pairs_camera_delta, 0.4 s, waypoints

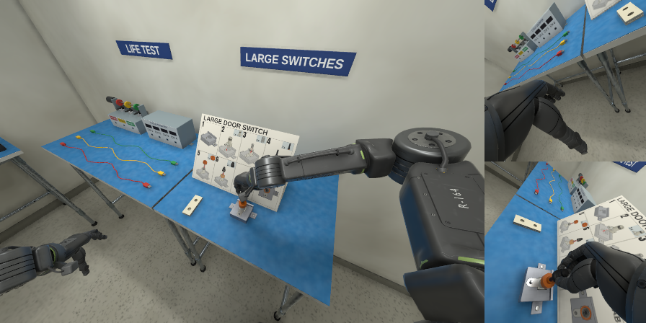R 3 116 565, 1 76 65, -57 -53 63, 9, tips 13 29 104, 20 51 106, 4 49 105, -8 35 47, -18 35 43. L -449 279 492, 1 76 65, 17 64 -75, 81, tips 13 10 103, 18 -89 104, 3 -90 105, -11 -90 102, -24 -88 86. Base. Head -10 40. Camera 566, -1 -76 -65

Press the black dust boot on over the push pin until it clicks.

R: position x=-2 y=-1 z=+3 rotation rx=+0.5 ry=-0.2 rz=+0.1 grip=-9 thumb thumb_x=+2 thumb_y=+18 thumb_z=-7 index index_x=-2 index_y=-10 index_z=-4 middle middle_x=+0 middle_y=-10 middle_z=-5 ring ring_x=+0 ring_y=+0 ring_z=+0 little little_x=+0 little_y=+0 little_z=+0 | L: position x=+0 y=+0 z=+0 | base forward=+0 left=+0 turn_left=+0.0 | head pan=-0.1 tilt=+0.0
